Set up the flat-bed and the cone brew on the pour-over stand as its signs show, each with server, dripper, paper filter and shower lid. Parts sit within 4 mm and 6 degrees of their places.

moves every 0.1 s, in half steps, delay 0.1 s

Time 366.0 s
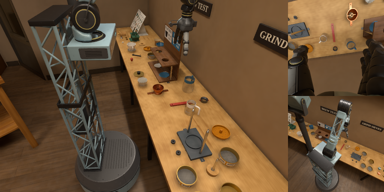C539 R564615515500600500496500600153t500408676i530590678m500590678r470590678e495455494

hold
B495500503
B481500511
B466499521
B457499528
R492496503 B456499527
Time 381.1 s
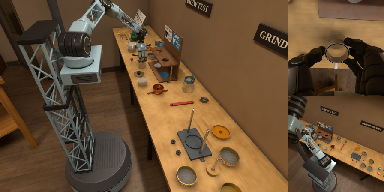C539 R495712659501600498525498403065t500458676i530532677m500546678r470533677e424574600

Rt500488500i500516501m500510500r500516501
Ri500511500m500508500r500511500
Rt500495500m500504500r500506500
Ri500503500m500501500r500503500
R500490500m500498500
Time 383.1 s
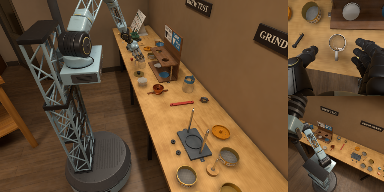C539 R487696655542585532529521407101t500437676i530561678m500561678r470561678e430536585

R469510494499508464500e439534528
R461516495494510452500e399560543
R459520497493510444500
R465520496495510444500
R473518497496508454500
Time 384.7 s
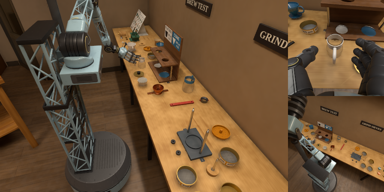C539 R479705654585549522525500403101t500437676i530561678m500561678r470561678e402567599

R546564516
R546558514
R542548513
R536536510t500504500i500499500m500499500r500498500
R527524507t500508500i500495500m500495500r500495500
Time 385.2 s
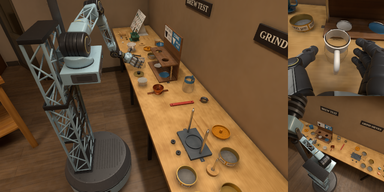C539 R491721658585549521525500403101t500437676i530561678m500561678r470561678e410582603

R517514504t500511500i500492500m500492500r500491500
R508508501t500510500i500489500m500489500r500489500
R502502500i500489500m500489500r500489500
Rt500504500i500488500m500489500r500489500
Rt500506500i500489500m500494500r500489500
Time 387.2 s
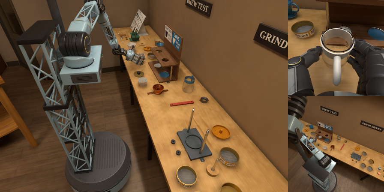C539 R494713659584549522525500403072t500451675i530537678m500546678r470545678e411574601

hold
R509488489
R517474478
R526456464498502500500e503456490
R533448457
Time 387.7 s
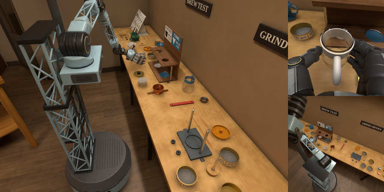C539 R497708655585549521525499403072t500451675i530537678m500546678r470545678e411569600

R527454462
R521468473498500500500
R510484487
R503494496
R500498500500502500500
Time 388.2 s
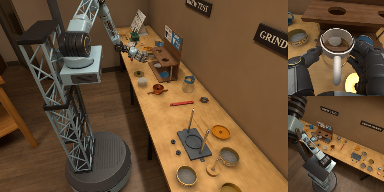C539 R502700649584549521525498403072t500451675i530537678m500546678r470545678e413561598

hold
hold
R502512500
R508526501
R517544504
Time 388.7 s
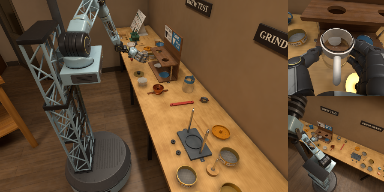C539 R503703649585549520524498403072t500451675i530537678m500546678r470545678e414564599

R523558505498498500500e512558515
R529560506
R538550511
R550532514
R558516515
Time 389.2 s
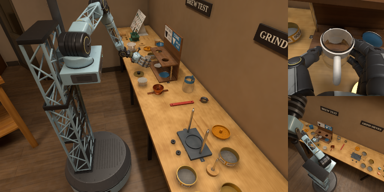C539 R512717652585549520524497403072t500451675i530537678m500546678r470545678e420578601

R563506516e536522499
R559504517e532518498
R544502512e528510496
R529500508e520506497
R514498502e508502499
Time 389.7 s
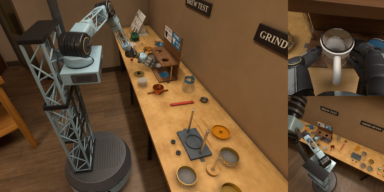C539 R526718655585549520525497403072t500451675i530537678m500546678r470545678e429583601

hold
hold
R500498500
hold
R508500501
R519500504500500502500
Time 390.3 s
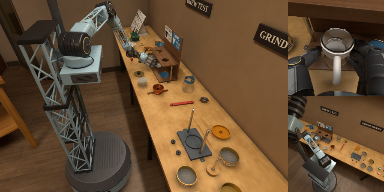C539 R527718656585549520525497403072t500451675i530537678m500546678r470545678e430583601

R531502508
R540502513
R540504511
R532504510
R519504504
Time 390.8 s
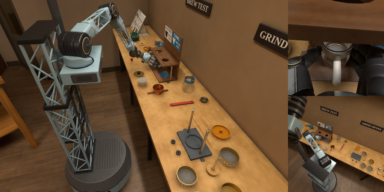C539 R536719658584550520525497403072t500451675i530537678m500546678r470545678e437587600

R508504501t500515498i500494499m500490498r500490498
R502502500t500505500i500498500m500497500r500497500
R502504500t500499500i500501500m500501500r500501500
hold
Rt500499500i500501500r500501500
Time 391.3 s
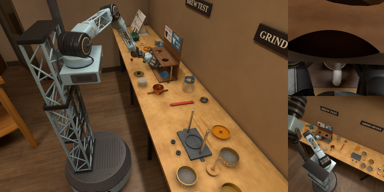C539 R538720659584550521525498403075t500450676i530538678m500548678r470546678e438588599

Ri500501500m500501500r500501500
Rt500497500i500503500m500503500r500503500
Rt500493500i500509500m500507500r500507500
Rt500490500i500515500m500509500r500512500
Rt500490500i500517500m500509499r500516499
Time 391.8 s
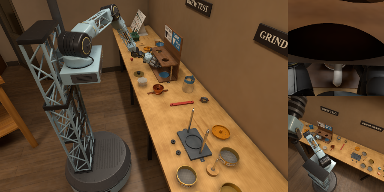C539 R538720659584550520525498403087t500443676i530546678m500554679r470552678e438588599

Rt500495500m500505500r500514499
Rt500499500m500502500
R498498498r500501500e490504503
R492496497r500495500
R479494495
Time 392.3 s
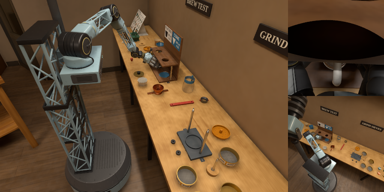C539 R537720659584550521525498403096t500439676i530558678m500559678r470563678e436588600

R458490489
R439488484
R431482479
R431476469498500502500t500498500i500503500m500502499r500501500e456454502
R445464447497498508500t500494500i500506500m500506499r500505500e467424492
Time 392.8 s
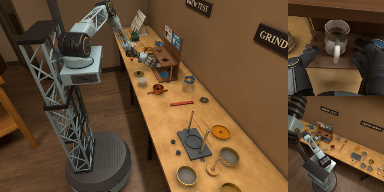C539 R522716654584551521526498403097t500439676i530559678m500559678r470560678e426579601

R458448425494496515500i500506500m500506500e480400482
R472438411493494521500e490384471
R482434406491492523500e511380460
R493436402489492524500e539378446
R503438401489490524500e560382436
